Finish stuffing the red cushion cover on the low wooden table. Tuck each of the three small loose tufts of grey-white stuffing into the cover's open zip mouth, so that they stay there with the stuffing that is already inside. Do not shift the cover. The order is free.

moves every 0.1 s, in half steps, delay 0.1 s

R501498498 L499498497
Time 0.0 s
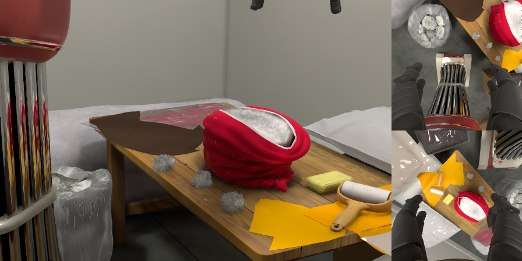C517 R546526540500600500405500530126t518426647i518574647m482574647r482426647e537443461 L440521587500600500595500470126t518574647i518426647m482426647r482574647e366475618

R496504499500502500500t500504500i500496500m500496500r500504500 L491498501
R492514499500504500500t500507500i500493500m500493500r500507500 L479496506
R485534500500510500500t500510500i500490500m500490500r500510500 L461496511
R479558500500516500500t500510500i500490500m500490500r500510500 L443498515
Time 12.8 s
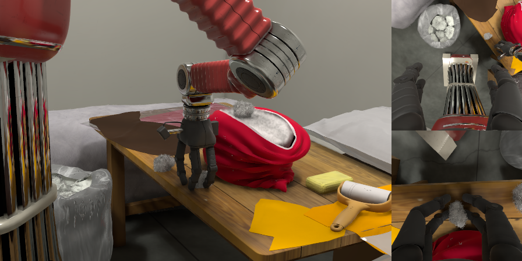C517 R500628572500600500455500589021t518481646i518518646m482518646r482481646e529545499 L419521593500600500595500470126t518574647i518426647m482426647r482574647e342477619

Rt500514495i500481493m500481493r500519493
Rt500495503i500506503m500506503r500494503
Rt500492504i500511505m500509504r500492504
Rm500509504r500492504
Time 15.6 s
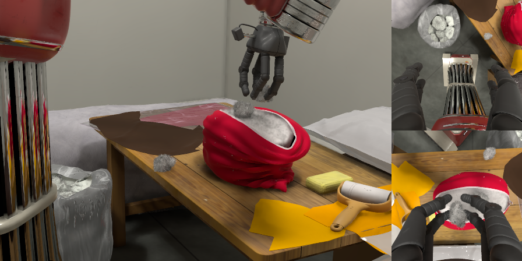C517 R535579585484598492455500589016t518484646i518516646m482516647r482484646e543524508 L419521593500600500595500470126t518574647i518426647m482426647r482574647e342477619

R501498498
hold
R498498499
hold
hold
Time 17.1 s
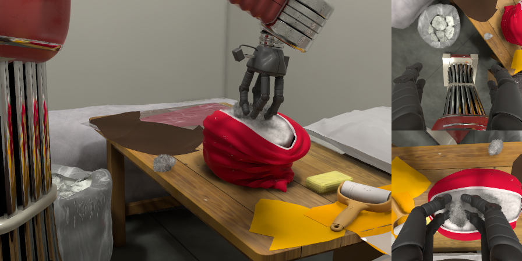C517 R535592585484598492455500589016t518484646i518516646m482516647r482484646e541528508 L419521593500600500595500470126t518574647i518426647m482426647r482574647e342477619

R501518498t500491500i500509500m500509500r500491500
R501510498t500490500i500511500m500511500r500489500
Rt500492500i500509500m500511500r500491500
R498498499i500506500m500510500
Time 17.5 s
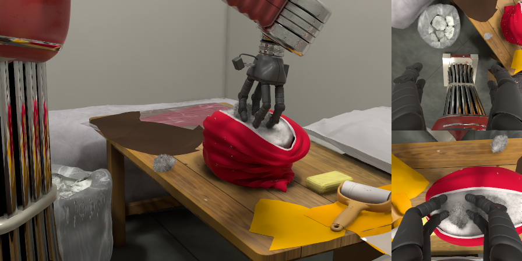C517 R535596585484598492455500589036t518474646i518526646m482525646r482475646e540529508 L419521593500600500595500470126t518574647i518426647m482426647r482574647e342477619

Rm500508500r500496501
Rm500506500r500497501
R500496500t500498500i500502500m500505500r500495501
R500486500t500496500i500505500m500506500r500493500
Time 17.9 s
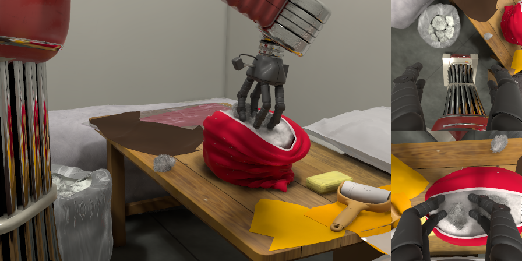C517 R535596585484598492455500589043t518470646i518530646m482533646r482471647e540529508 L419521593500600500595500470126t518574647i518426647m482426647r482574647e342477619

R501476498t500496500i500504500m500506500r500492500
R501466498r500496500
R498458499t500498500i500502500m500499500r500499500
R487440502t500495500i500505500m500501500r500498500
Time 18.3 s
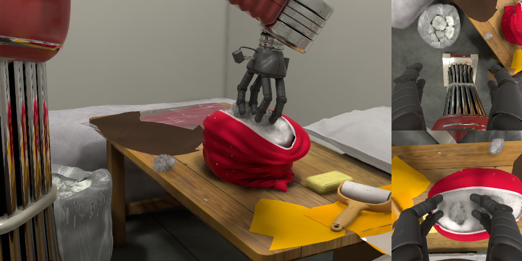C517 R535591585484598492455500589051t518466646i518533646m482539646r482464647e541528508 L419521593500600500595500470126t518574647i518426647m482426647r482574647e342477619

R471428505501500498500t500495500i500505500r500497500
R440444510501500496500i500504500m500501500
R412470514502500494500
R396490517502500492500
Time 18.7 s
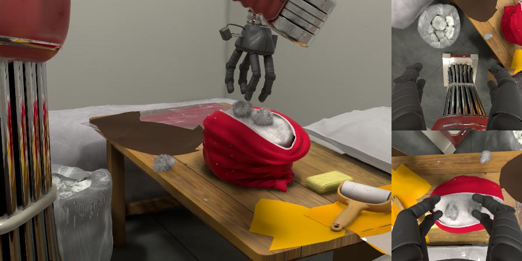C517 R526579587486599493455500589061t518462646i518538646m482539646r482461647e542526509 L419521593500600500595500470126t518574647i518426647m482426647r482574647e342477619

R395498519504500493500
R395510519504500495500
R395522519504500493500
R405538516504500493500
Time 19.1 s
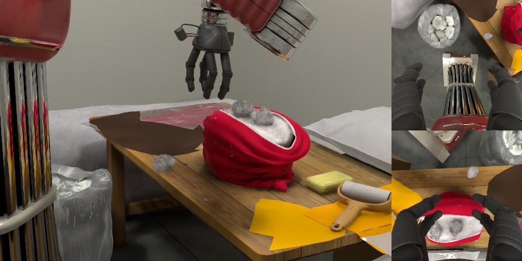C517 R503580592492600496455500589061t518461646i518538646m482539646r482461647e536532517 L419521593500600500595500470126t518574647i518426647m482426647r482574647e342477619

R412552514504500493500
R422570513504500495500
R434580510504500495500e458536518
R449582507504500495500
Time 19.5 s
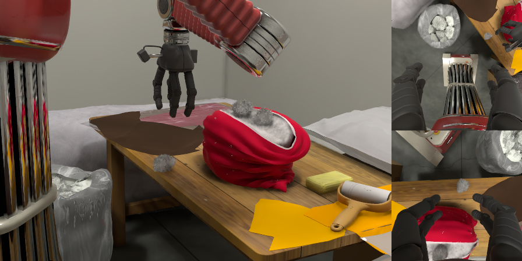C517 R485594595497600498455500589061t518461646i518538646m482539646r482461647e526541523 L419521593500600500595500470126t518574647i518426647m482426647r482574647e342477619

R460576506503500497500
R472560503503500497500
R485538501
R494514500
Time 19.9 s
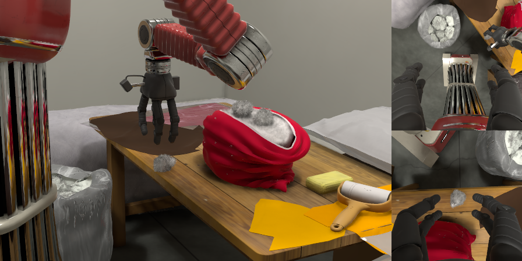C517 R477609597500600500455500589061t518461646i518538646m482539646r482461647e518548525 L419521593500600500595500470126t518574647i518426647m482426647r482574647e342477619

hold
hold
hold
R500498500
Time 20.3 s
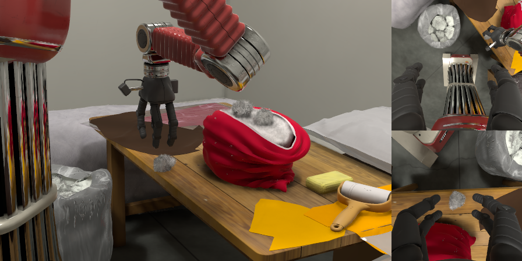C517 R477610597500600500455500589061t518461646i518538646m482539646r482461647e517548525 L419521593500600500595500470126t518574647i518426647m482426647r482574647e342477619

hold
hold
hold
R501508498
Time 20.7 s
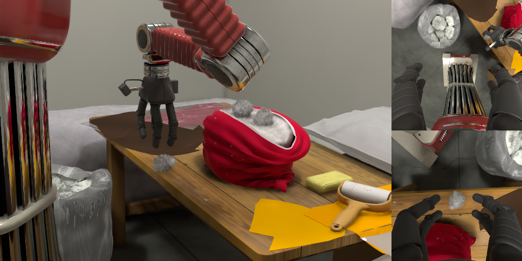C517 R477610597500600500455500589061t518461646i518538646m482539646r482461647e517548525 L419521593500600500595500470126t518574647i518426647m482426647r482574647e342477619

R501522498
R501542498
R502554501t500502500i500498500m500498500r500502500
R503556499t500505500i500495500m500495500r500505500
